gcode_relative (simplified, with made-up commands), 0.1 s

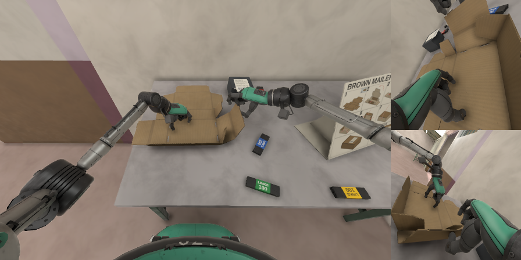R 567 -164 898, 18 43 -88, 44 77 47, 31, tips 18 16 107, 16 79 109, 6 44 74, -10 40 66, -22 39 60. L 571 67 796, 1 1 -100, -57 82 0, 46, tips 12 -5 123, 15 -90 124, 6 -44 74, -10 -40 66, -21 -39 60. Base. Head 0 46. Camera 118 -1 1319, 63 0 -78, 0 -100 0

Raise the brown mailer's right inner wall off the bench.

T1 G91 G1 X-0.7 Y18.1 Z4.4 A0.1 B0.4 C0.4 S30.6
T2 G91 G1 X0.0 Y0.0 Z0.0 A0.0 B0.0 C0.0 S31.6
T2 M100 (index) -0.5 1.6 0.5
